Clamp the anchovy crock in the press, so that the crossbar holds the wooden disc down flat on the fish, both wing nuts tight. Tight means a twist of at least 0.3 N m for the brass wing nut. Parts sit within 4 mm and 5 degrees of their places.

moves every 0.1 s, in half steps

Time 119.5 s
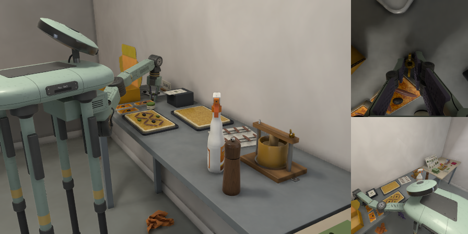C519 R459648770490599504597511476017e415610696

R507426495511502494500
R516408487512500492500
R535404471508498491500
R552416458502498490500
R564430446498498489500
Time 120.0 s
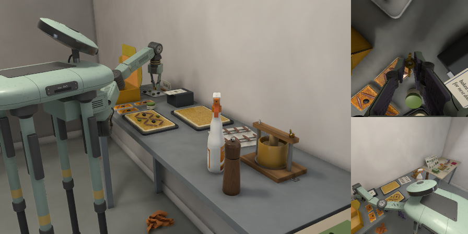C519 R466626764497599511597506477016e415600693

R571436439496498487500
R576446436496498485500
R578454434500498486500
R581460430503498484500
R581464428503498484500
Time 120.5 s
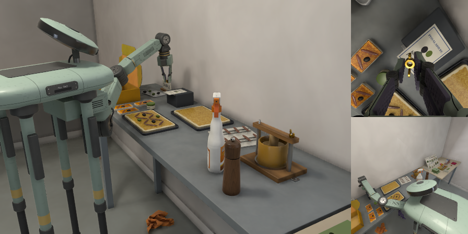C519 R486612747509599511598494479016e419594690

R581468428503498484500
R581472428505498485500e516496499
R583474427505498485500
R581476428504498487500
R582476422504498487500
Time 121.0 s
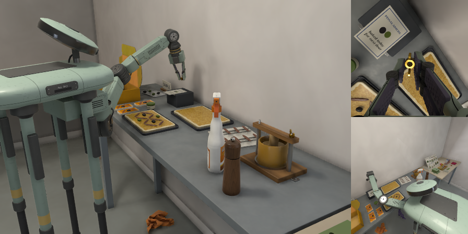C519 R508605728522596515596482480016e423592688

R580480424505498485500
R580482424503498484500
R578482424503498484500
R580482420505500485500
R578482420505500485500
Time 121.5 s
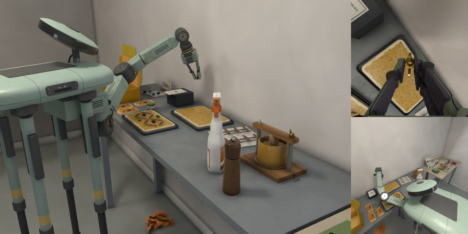C519 R528600708534592519593470481016e431589685

R577484418505498483500e542506489
R572486419505498483500e544518493
R569488416505498481500e540516492
R565486414506498479500e540518492
R550486409506498477500e527518496
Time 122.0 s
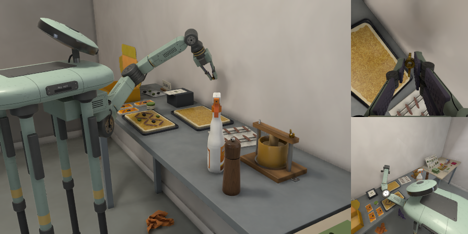C519 R548596685548584525588456481016e442592682

R531488414506498479500e512508498
R502490438504498487500
R482492463501500492500
R480496487
hold
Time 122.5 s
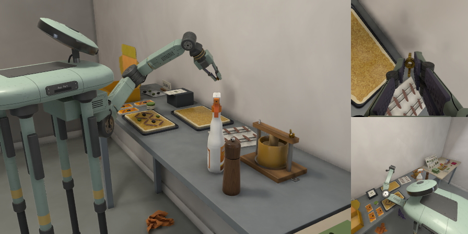C519 R549593671557577528582446480016e441593682

hold
hold
hold
B499497500
B498492500
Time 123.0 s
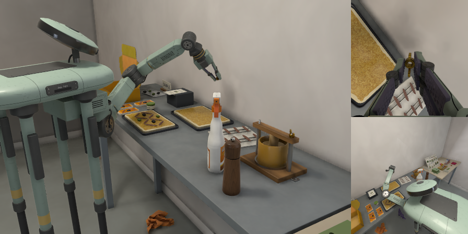C519 R549593671557577527582446480016e442593682

B496486500
B494480500
B492474500
B491470500
B490466500
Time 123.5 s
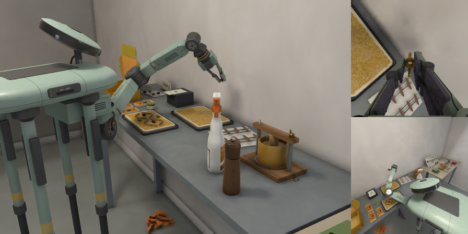C519 R554593661557577527582446480016e447593672

B489463500
B488461500
B487458500
B487457501
B487456501
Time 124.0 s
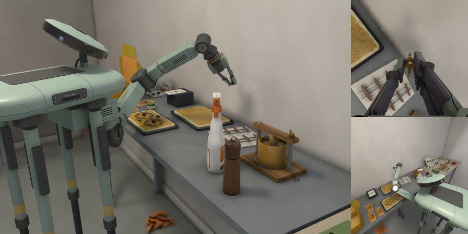C519 R565593641557577528582446480016e458593653

B488457500
B488459500
B488460500
B489463500
B490466500
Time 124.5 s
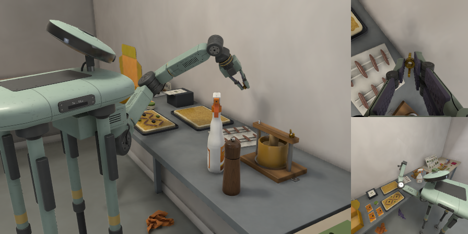C519 R576593622557577528582447480016e468593633

B491471500
B493477500
B495482500
B496487500
B498492500
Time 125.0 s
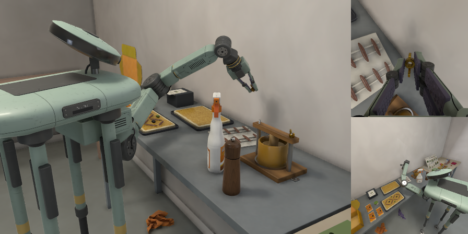C519 R582594611557577528582447480016e474592622

hold
hold
hold
hold
hold
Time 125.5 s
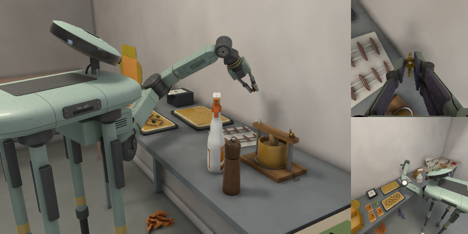C519 R582593611557577528582446480016e475593622

hold
R495500483494496501500
R490498462486490502500
R484498437471476505500
R481502420458462511500
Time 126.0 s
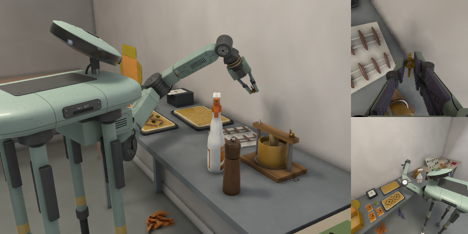C519 R580593604554581524584446493016e477591620

R482506402450452518500
R485508398454452523500
R489510397459452528500
R494514400464452531500
R502520403470454532500
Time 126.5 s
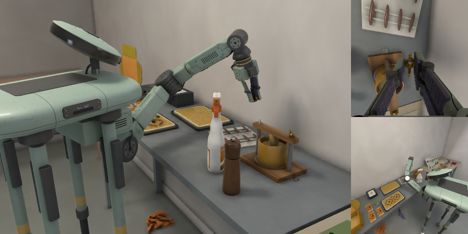C519 R577596577528596507583472548016e491586607

R507524408474458532500
R517530412481462527500e568510432
R525534421488470520500
R524532441493484515500
R519524461496492512500
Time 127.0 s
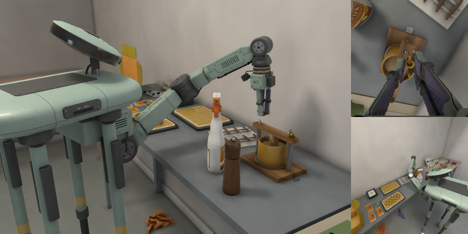C519 R581603556505600497568499573016e507588590

R509514481
R503504494e501496494
Re496492501
R500498502
hold
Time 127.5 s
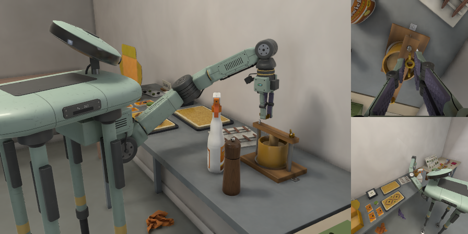C519 R582605553503600496567501574016e508587588

R500502500500500502500
R500500500
R498500502
R495500505500500502500
R493502507499500504500e493492503
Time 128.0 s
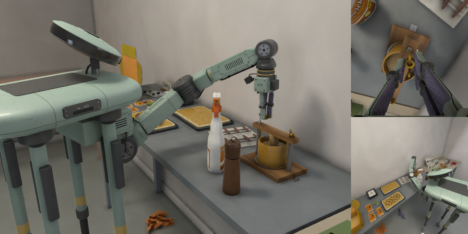C519 R582605554501600496567502574016e508588588

R490502509499500506500e491490503
R490502509e491490505
R491502507499500504500e493494503
R491502507499500504500e493492503
R491502507499500506500e494492501
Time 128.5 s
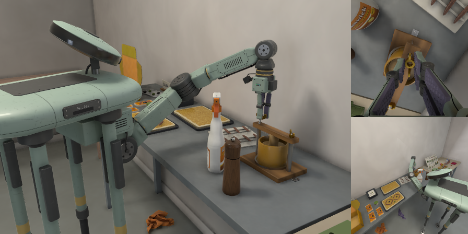C519 R579606556497600495567505574016e506585589

R491504507
R495506503
R498510502
R500512500
R500512500
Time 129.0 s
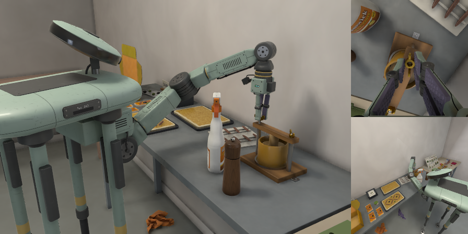C519 R578607557496600495567506574016e505585590

R500514500
R500512500
hold
R500500500
hold
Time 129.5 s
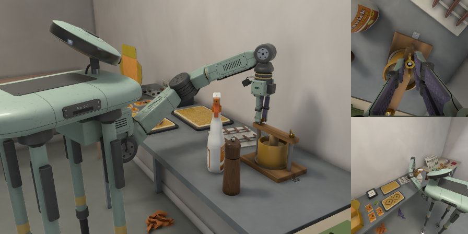C519 R578609557496600495567506574016e505586591

hold
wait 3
R498500502500508500500
R498500502500546498500
R498500502501588496500
R498502502499608494500
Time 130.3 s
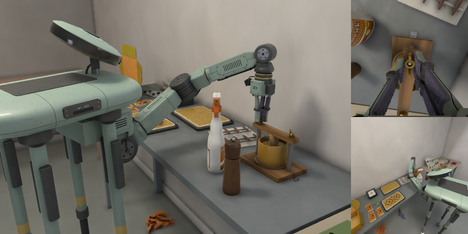C519 R578609557496600497587505549016e506587591

R498502502499612494500
R498502502501616494500
R498502502501616496500e499502504
R498502502501614496500
R498502500503616496500
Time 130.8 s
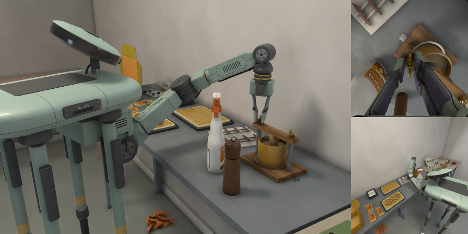C519 R578609557499600499588501452016e506589592

R498502500502616498500e497500504
R500502500500614500500
R500502500500614502500e498498500
R500502500500614502500
R498502500500614502500e498500500
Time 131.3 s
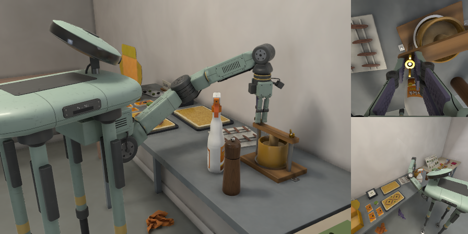C519 R578609557500600501503501400016e506589593

R498502500500614502500
R498502500500616502500e498500500
R498502500500612502500
R498502500500614502500e500498500
R498502500500614502500
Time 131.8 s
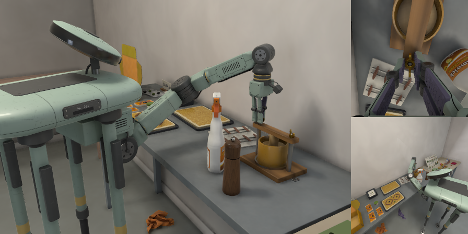C519 R579609557500600501416501445016e506589593

R498502500500616502500e500498500
R498502500500612502500
R498502500500612502500e500498498
R498502500502616502500
R498502500502612502500e500498498
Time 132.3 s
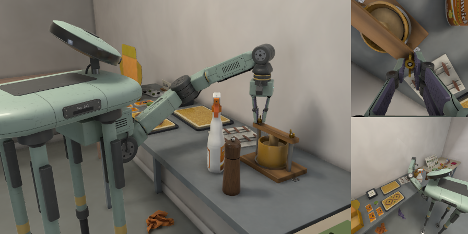C519 R579609557501600500410500545016e506589593

R498502500500614502500e500498498
R498502502500614502500e498498500
R498502502502614502500
R498502502502614502500e500500500
R498502502500608502500
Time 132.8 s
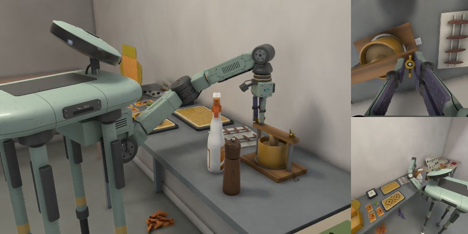C519 R578610556500600500493500600016e506589593

R498502502500584502500e500498500
R498502502502558502537
R498502502502534500500
R496502499500524500500
hold
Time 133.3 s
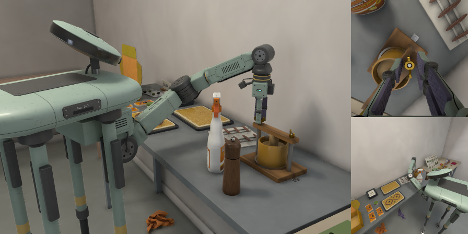C519 R578610557500600501542499591030e506589593

R498500498500504500500
hold
hold
hold
hold
hold
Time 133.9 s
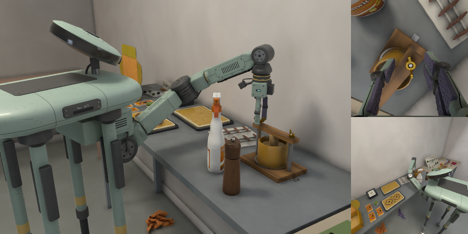C519 R578610556500600501543499590053e506590593

R504500501500456500500
R504500501500408500500
R502498500500388500500
R500498502500386500500
R500500500500384500500
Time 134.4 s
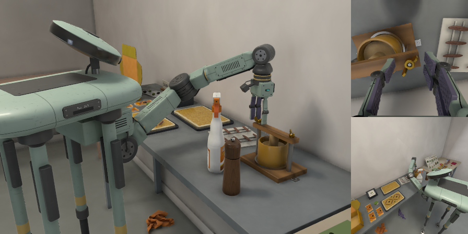C519 R578610557499600501463499593053e505587592

R500500500500386500500e487478496
R500500500500384498500
R500500502500384498500
R502500502500386500500
R502500500500386500500e499496496
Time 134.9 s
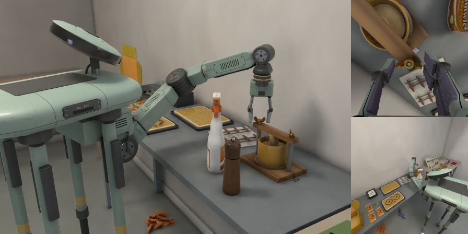C519 R578610557499600501401499515053e502582591

R500500500500386500500e502502500
R500500500500384500500e502504502
R500500502500386500500e500500500
R500500500502384498500e500500500
R500500502502384498500e498500502
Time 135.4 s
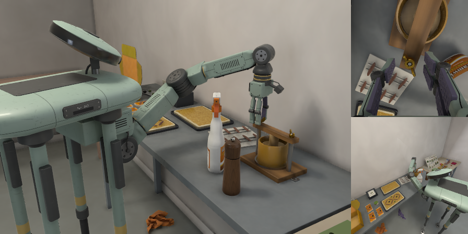C519 R578610557500600501438500422053e502582591

R498500500500386500500e500500502
R500500502500384500500e498502502
R500500500500386500500e500500500
R500500500500386500500e500500500
R498500500500386500500e500500500
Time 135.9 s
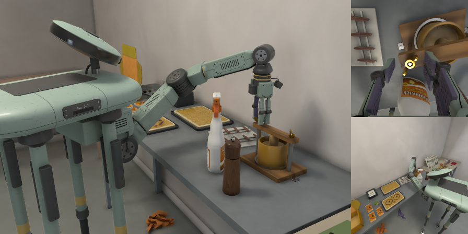C519 R578610557499600500536500407053e502582591

R500500500502386500500e500500498
R500500500502384498500e500500500
R500500500500382498500e500500502
R498500500500384500500e500500502
R498500500500384500500e500500500
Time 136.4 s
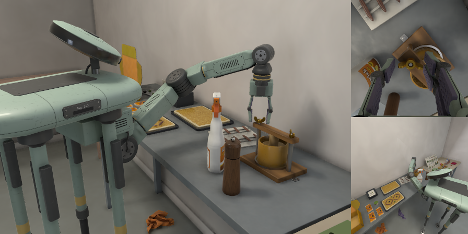C519 R578610557499600500599501485053e502582591

R500500498500388500500e500500500
R500500500500388500500e500500500
R500500498500390500500e502500498
R500500498500414500500
R500500500500442500460e500500500
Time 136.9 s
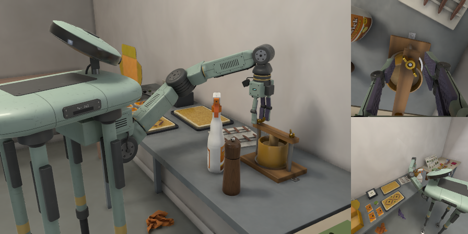C519 R578610557500600500574500567053e502582591

R500500500500462500460
R500500500500472500460
R500500500500484500461
hold
hold
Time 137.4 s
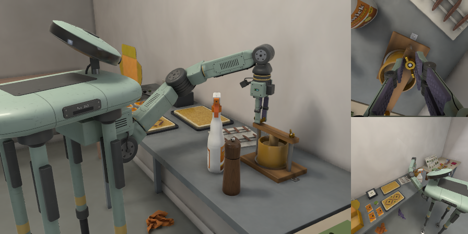C519 R578610557500600500561500580018e501581591

hold
R500500498500546500500
R500500498500592500500e513522506
R498500500500614500500
R498500500500618500500
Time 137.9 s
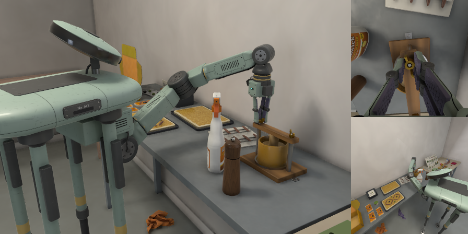C519 R578610557500600501596500529017e503584592

R498500500500618502500
R498500498500616502500
R498500498500616502500
R498500500500616502500
R496500499500618502500
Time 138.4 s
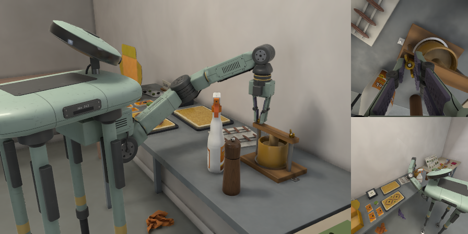C519 R579610557500600501573500432017e506589593

R496500499500616502500e502504500
R496500499500618502500
R496500499500616502500e500498500
R496500499500616502500
R496500501500618502500e498496500
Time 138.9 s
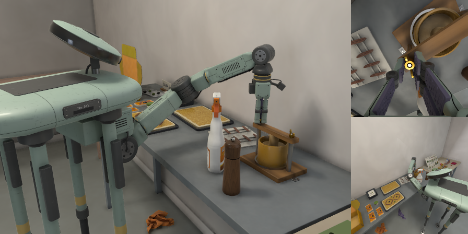C519 R579610557501600500477500403017e506589593

R496500501502618502500
R496500501502614502500e500498498
R496500501502618502500
R498500502502618502500e500498498
R498500502502616502500
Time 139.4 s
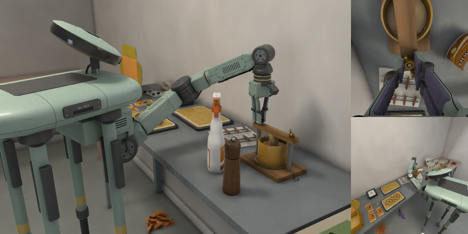C519 R579610556500600500404500471017e506590593

R497500504502616502500e498496498
R497500504502616502500
R497500504502616502500e498496498
R500500502502614502500
R500500502502614502500e501498496
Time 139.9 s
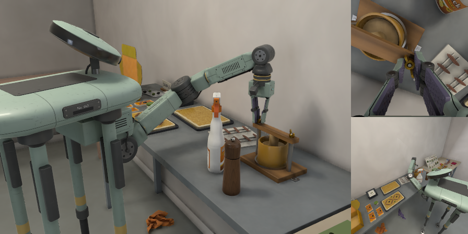C519 R578610556500600500427500568017e506590593

R500500502500616502500e498496498
R500500502500614500500
R500500502500616500500e500500500
R500500500500612500500
R500500500500586500500e498496498
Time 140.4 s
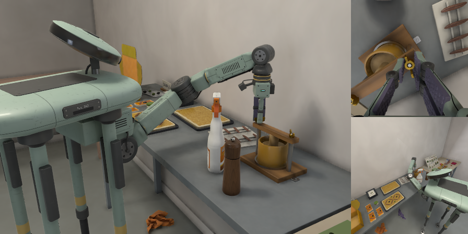C519 R578610557500600500519500598017e506590593

R500500500500556500536
R500500500500536500500
R498500498500526500500
R498500498500514500500
R500500500
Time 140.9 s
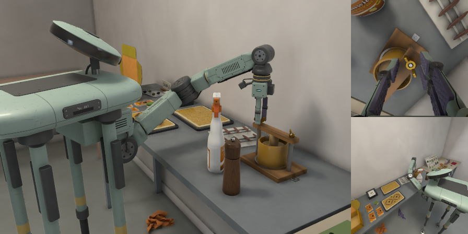C519 R578610556500600500543500590042e506590593

hold
hold
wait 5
R500500502
hold
hold
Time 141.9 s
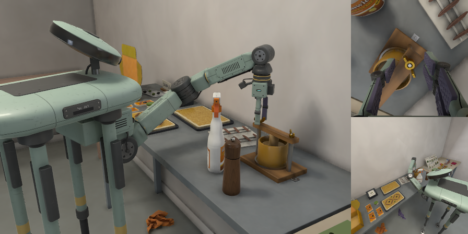C519 R578610557500600500543500590053e506590593

hold
R502498500500454500500
R502498500500408500500
R502498500502386500500
R500500500502386500500
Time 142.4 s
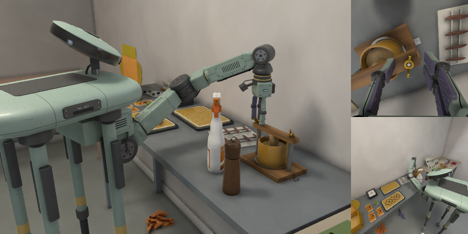C519 R578610557499600501482499598053e505588592

R500500500500386498500e486478500
R500500500500386498500
R500500502500386500500
R502500500500386500500
R502500500500384498500
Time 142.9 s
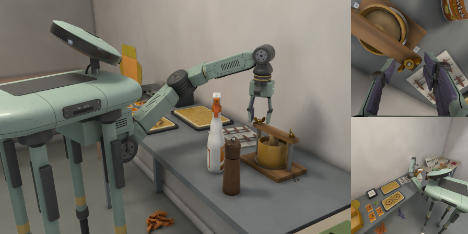C519 R579610557499600501406499534053e503583591

R500500500500386498500e494492499
R500500502500386500500e500500502
R500500502500386500500e502502500
R500500500500386500500e500500500
R500500500500386498500e500500500
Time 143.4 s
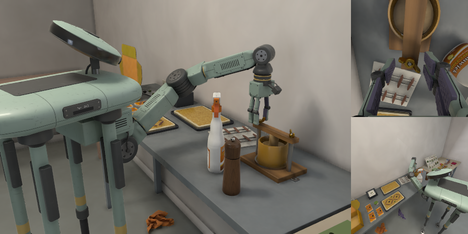C519 R578610557499600500423500436053e502582591

R500500502500388498500e500500502
R500500502500388500500e500500502
R500500500500386500500e500500500
R500500500500386500500e500500500
R498500500500386500500e500500500
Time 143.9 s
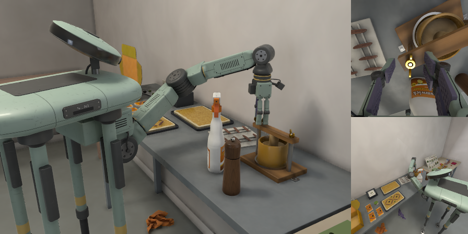C519 R578610557500600500515500401053e502582591

R498498500500386500500e500500500
R498500500502386500500e500500500
R500500500502386500500e500500500
R500502500500384500500e500500500
R500500500500384498500e500500500
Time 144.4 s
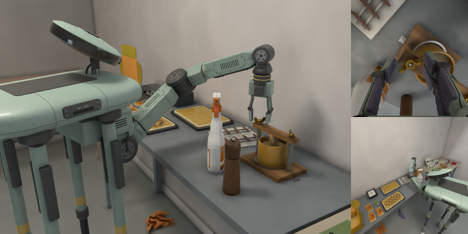C519 R578610557500600500593501463053e502582591

R500500500500386500500e500500500
R500500498500384500500e502500500
R500500498500384500500e502500500
R500500500502390500500e500500498
R500500500500414500500
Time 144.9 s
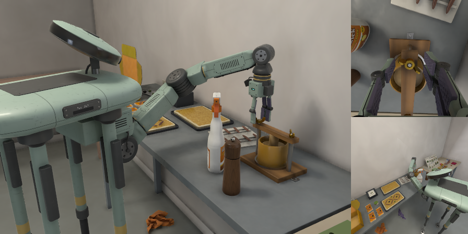C519 R578610557499600501581500558053e502582591

R500500500500442500460e500500500
R500500500500462500460
R500500498500472500460
R500500500500484500461
hold
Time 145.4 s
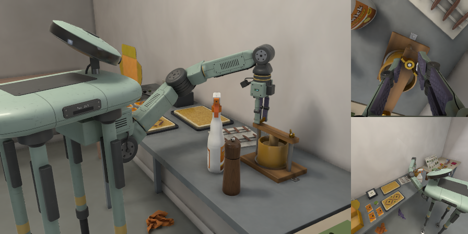C519 R578610557500600500562500579027e502581591

hold
hold
hold
R500500500500546500500e507514505
R500500500500592500500
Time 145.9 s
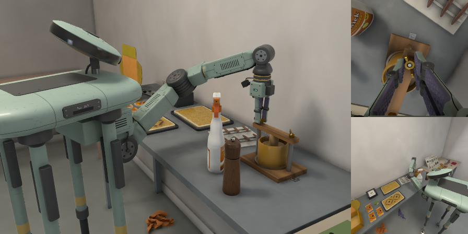C519 R578610557499600500577500563017e502582591

R500500500500614500500
R500500500500608500500
R500500500500582500500
R498500500500554500500
R498500500500542500500
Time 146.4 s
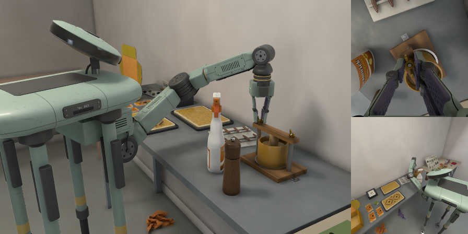C519 R578610557500600501600500493017e504586592

R498498500500538500500
R498498500500538500500
R498500500500544502500
R498498502500568502500
R498498502500596502500
